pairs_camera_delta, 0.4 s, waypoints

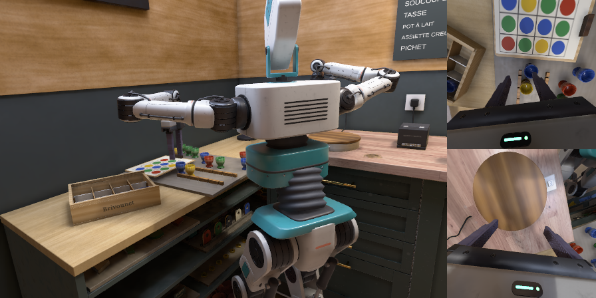R 461 -143 1452, 5 97 25, -92 14 -37, 128. L -214 27 1327, 5 97 24, 35 -24 90, 60. Base. Camera 457, -5 -97 -25

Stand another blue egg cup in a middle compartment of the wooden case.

R: position x=+1 y=+0 z=-1 rotation rx=+0.0 ry=+0.0 rz=+0.1 | L: position x=+12 y=+11 z=+34 rotation rx=+0.7 ry=+0.4 rz=+0.2 | base forward=+0 left=+0 turn_left=+0.0
